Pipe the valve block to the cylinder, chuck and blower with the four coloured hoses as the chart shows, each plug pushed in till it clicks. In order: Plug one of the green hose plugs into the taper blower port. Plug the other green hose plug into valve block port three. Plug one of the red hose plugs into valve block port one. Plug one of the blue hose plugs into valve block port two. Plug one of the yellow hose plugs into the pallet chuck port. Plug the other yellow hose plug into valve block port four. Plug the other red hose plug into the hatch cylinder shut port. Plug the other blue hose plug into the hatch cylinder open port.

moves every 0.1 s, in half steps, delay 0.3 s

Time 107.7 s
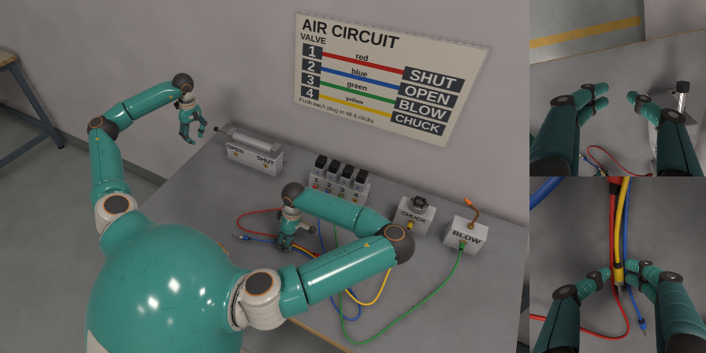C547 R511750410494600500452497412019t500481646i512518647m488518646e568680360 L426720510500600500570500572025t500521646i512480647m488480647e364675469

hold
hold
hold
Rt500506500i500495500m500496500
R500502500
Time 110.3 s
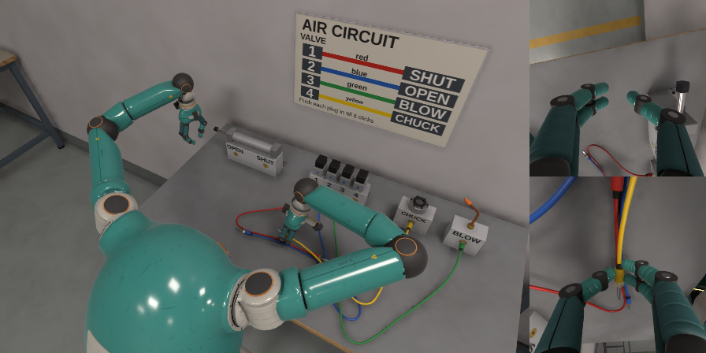C547 R511740410480598507453497412007t500489645i512513647m488514646e570675349 L426720510500600500570500572025t500521646i512480647m488480647e364675469

hold
hold
hold
hold
hold
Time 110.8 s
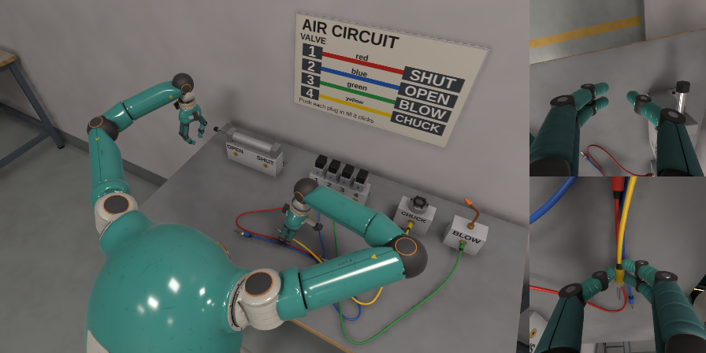C547 R511740410480598507453497412007t500489645i512513647m488514646e570675349 L426720510500600500570500572025t500521646i512480647m488480647e364675469

hold
hold
hold
hold
hold
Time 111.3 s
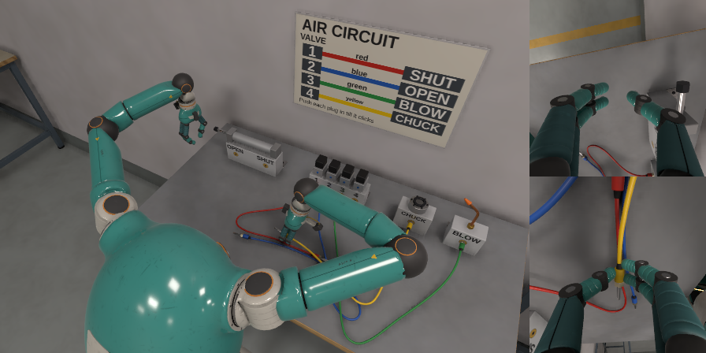C547 R511740410480598507453497412007t500489645i512513647m488514646e570675349 L426720510500600500570500572025t500521646i512480647m488480647e364675469

hold
hold
hold
hold
hold
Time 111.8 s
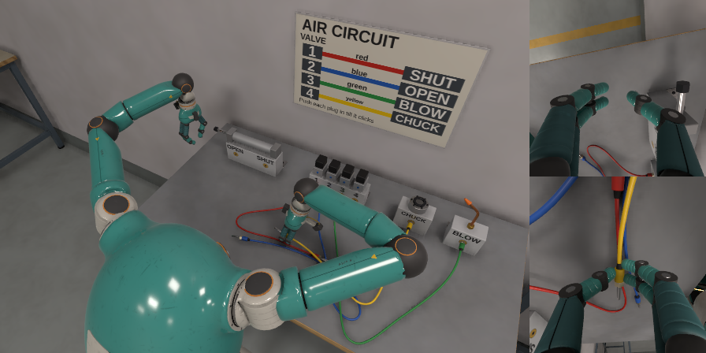C547 R511740410480598507453497412007t500489645i512513647m488514646e570675349 L426720510500600500570500572025t500521646i512480647m488480647e364675469

hold
hold
hold
hold
R518488504502510504500
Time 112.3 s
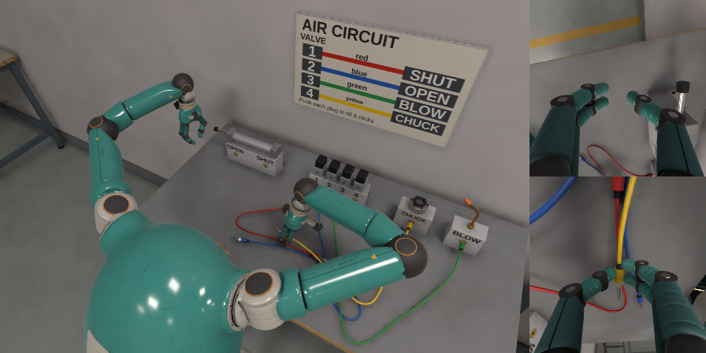C547 R511740410480598507453497412007t500489645i512513647m488514646e570675349 L426720510500600500570500572025t500521646i512480647m488480647e364675469

R538476511506522506500
R553470516506538506500
R562470517506550506500
R566474519503562502500
R565482521499570497500
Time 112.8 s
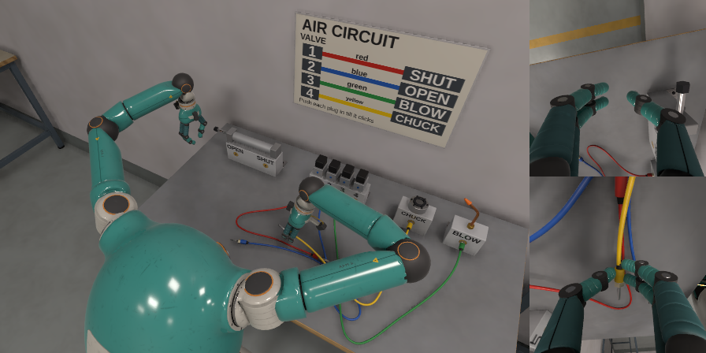C547 R515737411479597511446497416007t500489645i512513647m488514646e570674345 L426720510500600500570500572025t500521646i512480647m488480647e364675469

R562488521496576495500
R558494519493576496500
R558498519490574496500
R560502520489574495500e496494526
R564504523485574498500e495496539
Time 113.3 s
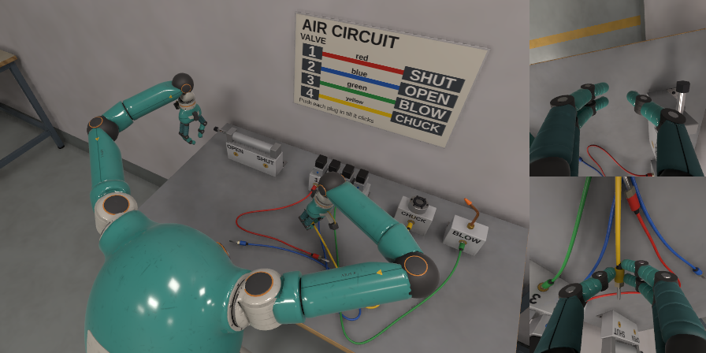C547 R532731416488597522408498461007t500489645i512513647m488514646e571672336 L426720510500600500570500572025t500521646i512480647m488480647e364675469

R569508526481570500500e494500548
R573518531476554504500
R572532532477540507500
R552542530485522505500
R530542523492508502500
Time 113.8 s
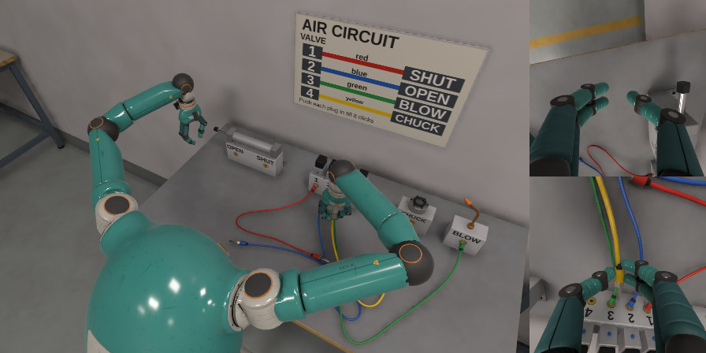C547 R549732422502599512404499528007t500489645i512513647m488514646e570671344 L425720510500600500570500572025t500521646i512480647m488480647e364676470

R513526513
R502510504
hold
R500500500
hold
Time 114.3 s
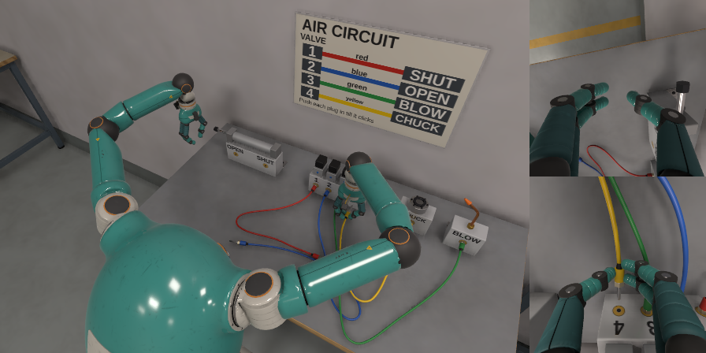C547 R562741429499600498411500546007t500489645i512513647m488514646e569677356 L426720510500600500570500572025t500521646i512480647m488480647e364676470

hold
R505498510500502500500t500522488i500481492m500480492
R509496520502504501500t500524486i500480490m500479491
R511496523t500525486i500479490m500478491
R512498519500500500500
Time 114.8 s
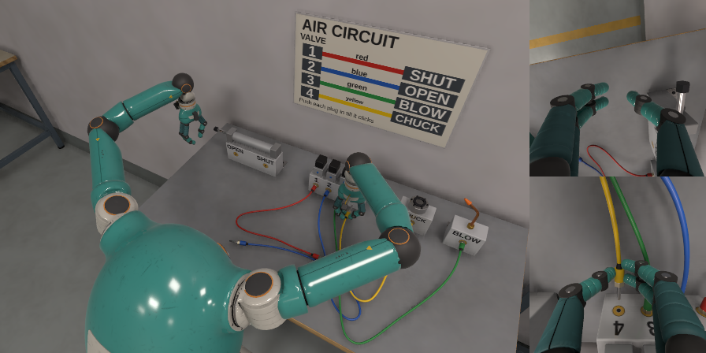C547 R561741429500600499411500546007t500489645i512513647m488514646e569677356 L426720510500600500570500572025t500521646i512480647m488480647e364676470

R510500518
R510500518
R515498521
R515498526501500498500
R517500527
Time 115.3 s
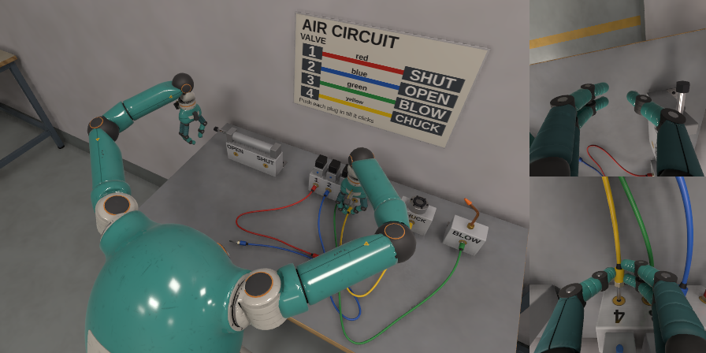C547 R564741434499600499412500547006t500490645i512512647m488514647e567678360 L426720510500600500570500572025t500521646i512480647m488480647e364676470

R519498530
R518498528
R518498528
R512500519
hold
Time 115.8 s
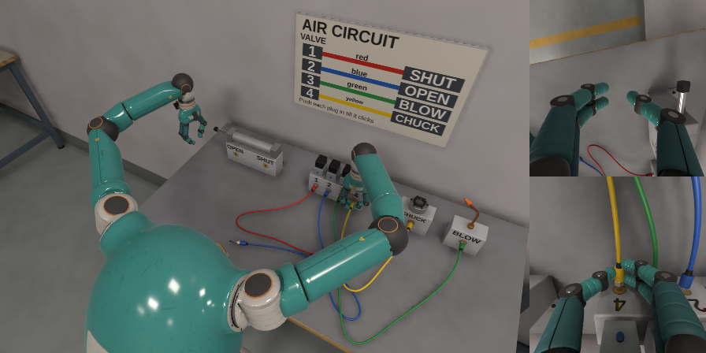C547 R567741439499600498412500547006t500490645i512512647m488514647e565679366 L425719510500600500570500572025t500521646i512480647m488480647e364676470

R504498505e501492494
R499498497e505490484
R498498496e504492490
hold
hold
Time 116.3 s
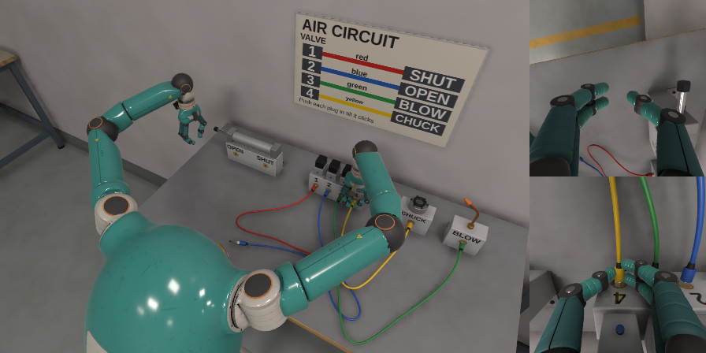C547 R569741440499600499412500547006t500490645i512512647m488514647e565679367 L425719510500600500570500572025t500521646i512480647m488480647e364676469

hold
Rt500524486i500480490 L516502482
R498496496t500517491i500486493m500484493 L537502459498498499500
R494476487t500501498i500498498m500497498 L555504440
R492450471500498500500t500490500i500507500m500505499 L566504428498496499500
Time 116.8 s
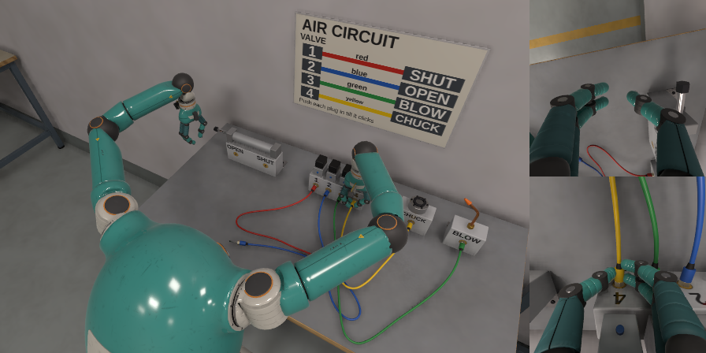C547 R568741440500600499412500547006t500490645i512512647m488514647e565678366 L426720510500600500570500572025t500521646i512480647m488480647e364676470

R501434444500490500500t500486502i500511501m500508500 L575504417498496499500
R518436422500480500500 L580506411497496498500
R534452406500466500500i500505501 L583508410497496498500
R542468397500454500500t500498500 L582508412497496498500
R544478393499448502500e509484398 L582506412497496498500e569498510
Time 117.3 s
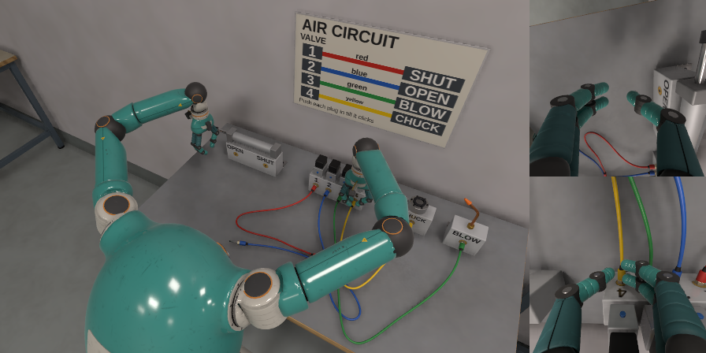C547 R568732434500600500410500544014t500484644i512515646m488516646e567674360 L441721494501600499568500574025t500521646i512480647m488480647e370677472

R546480394499444502500 L583506410497496498500
R544482401500444500500 L580508411497496498500
R540486407498448499500 L579508413497496498500
R533488424498458499500 L581508414497496498500
R527492441499468502500 L582508412497496498500
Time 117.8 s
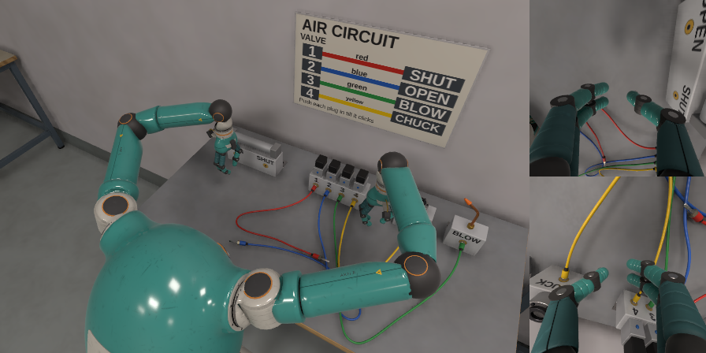C547 R578722406500600501400500503025t500478645i512520647m488520646e570669332 L463723469502600497565501576025t500521646i512480647m488480647e388677475

R514496469500482500500 L582508412
R505498491500494500500 L582508412497498498500
R500500500 L582510412497496498500
L581510414498496496500
R500500500 L580510411498496496500
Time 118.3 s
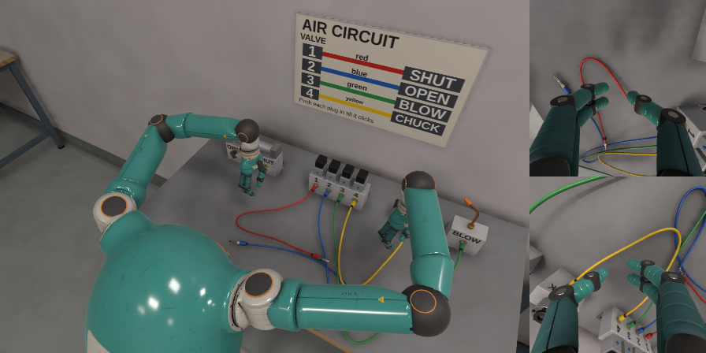C547 R586720388500600501405500469025t500478645i512520647m488520646e568668316 L486725445503600494562502578025t500521646i512480647m488480647e414678472

L580512411
L582512412498498499500
L582514412498498496500
L577520416498498496500
L571522422
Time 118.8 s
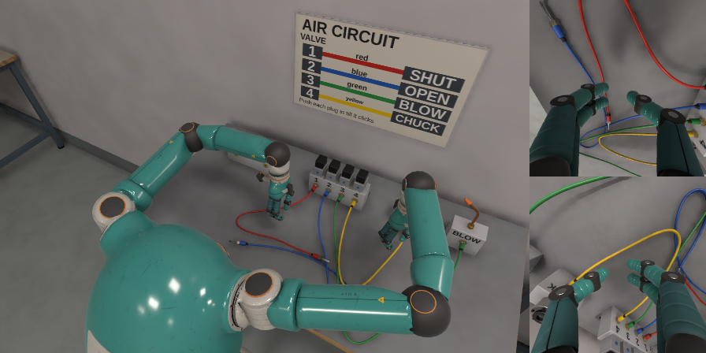C547 R586720388500600501405500469025t500478645i512520647m488520646e568668316 L508728421505600492560503580025t500521646i512480647m488480647e439679459

L558526437
L540528454499498497500
L521518478
hold
L499500502
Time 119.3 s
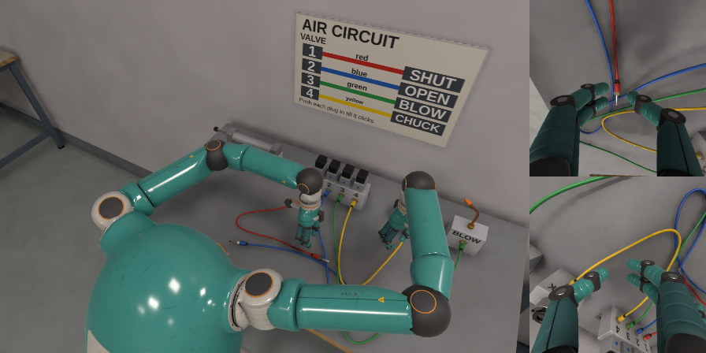C547 R586720388500600501405500469025t500478645i512520647m488520646e568668316 L529734398506599491559504581025t500521646i512480647m488480647e460681438

L499500502500500500500
hold
hold
L501520498
L501540498498498499500
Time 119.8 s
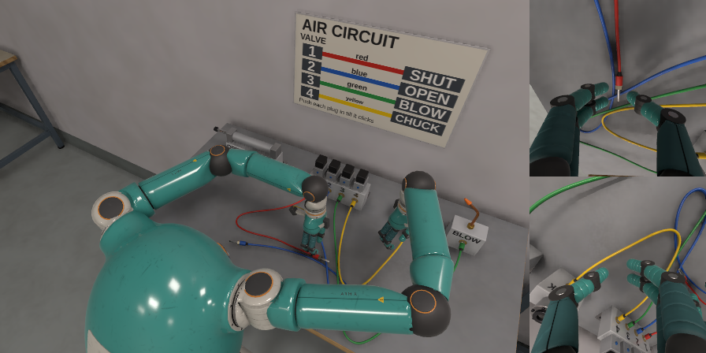C547 R586720388500600501405500469025t500478645i512520647m488520646e568668316 L530736396507599491558504581025t500521646i512480647m488480647e460682437

L500548500
L502546501499498497500
L502542501
L500536500
L500526500
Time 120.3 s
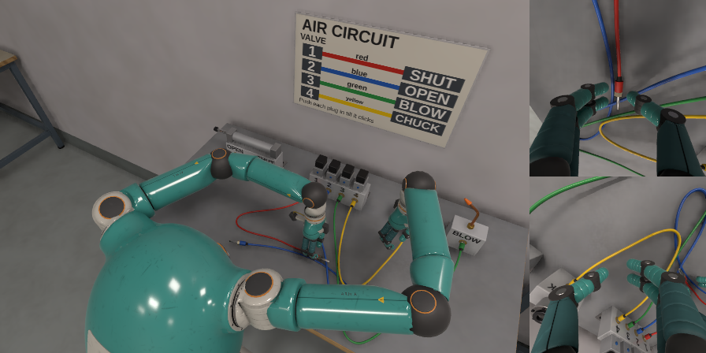C547 R586720388500600501405500469025t500478645i512520647m488520646e568668316 L531744396507599490557504582025t500521646i512480647m488480647e460686437

L500518500
hold
L500504500
hold
hold
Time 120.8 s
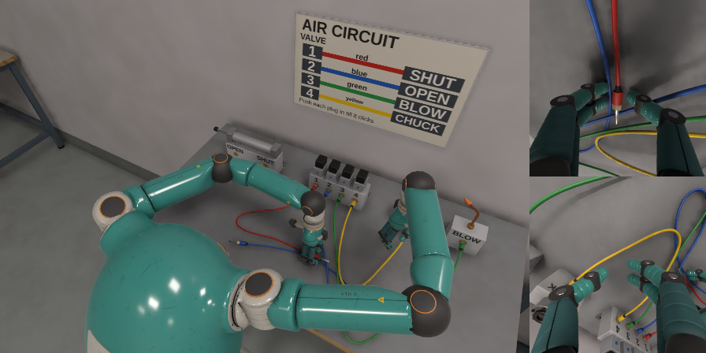C547 R586720388500600501405500469025t500478645i512520647m488520646e568668316 L531751396508599490557503582025t500521646i512480647m488480647e460690438

hold
hold
hold
hold
Lt500501500
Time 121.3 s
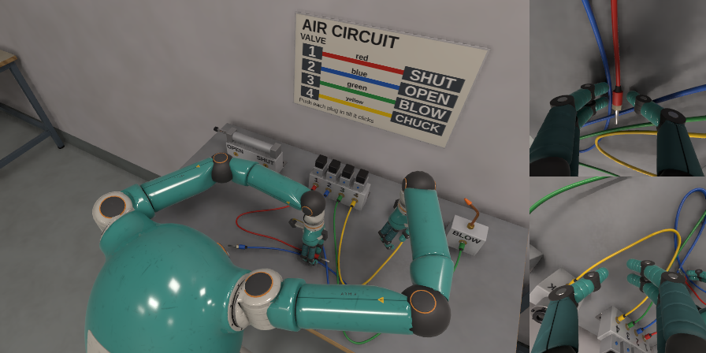C547 R586720388500600501405500469025t500478645i512520647m488520646e568668316 L531751396508599490557503582025t500521646i512480646m488480647e460690438

hold
hold
hold
hold
hold
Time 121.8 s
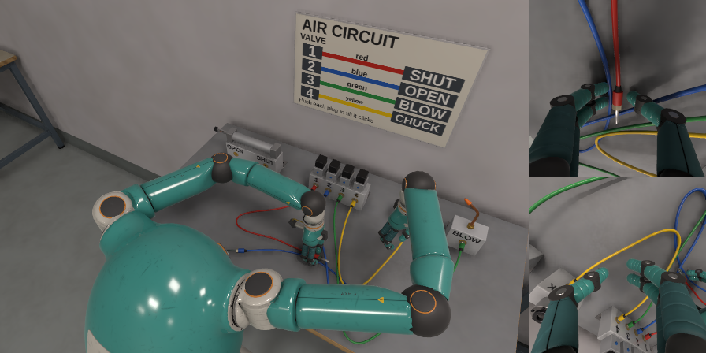C547 R586720388500600501405500469025t500478645i512520647m488520646e568668316 L531751396508599490557503582025t500521645i512480646m488480647e460690438

L500502500
hold
hold
hold
Li500499501
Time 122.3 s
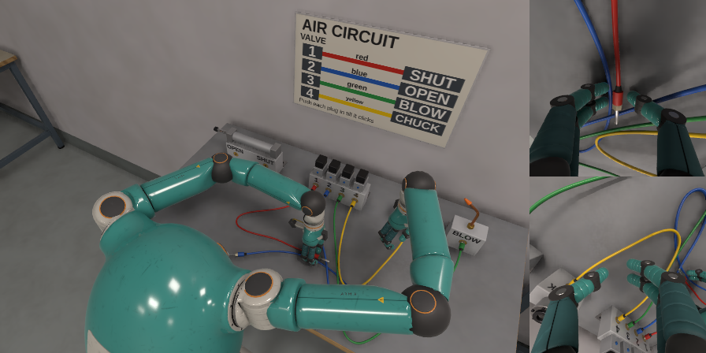C547 R586720388500600501405500469025t500478645i512520647m488520646e568668316 L531751396508599490557503582025t500522645i512480646m488480647e460690438

hold
hold
hold
Li500498501
hold
